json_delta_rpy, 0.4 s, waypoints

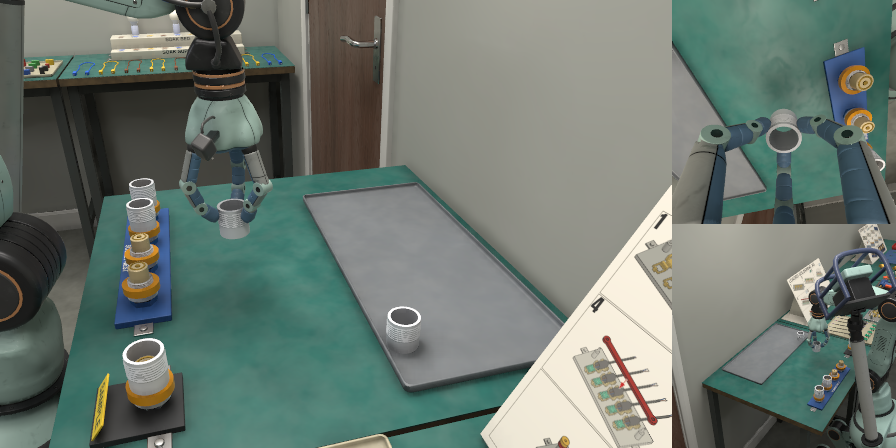R 277 -27 129, 0 0 -100, -66 75 0, 34, tips 0 -25 146, 22 12 146, -21 12 146. Base. Camera 237 -691 444, 23 86 -46, 97 -26 0

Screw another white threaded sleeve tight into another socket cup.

{"arm": {"position": {"x": -95.2, "y": 55.3, "z": -4.3}, "rotation": {"roll": 0.3, "pitch": 0.3, "yaw": 25.9}, "grip": 0.13, "thumb": {"thumb_x": 0.0, "thumb_y": 10.9, "thumb_z": -4.2}, "index": {"index_x": -14.4, "index_y": -8.0, "index_z": -6.6}, "middle": {"middle_x": 13.9, "middle_y": -7.7, "middle_z": -6.0}}, "base": {"forward": -0.2, "left": 0.1, "turn_left": 0.0}}
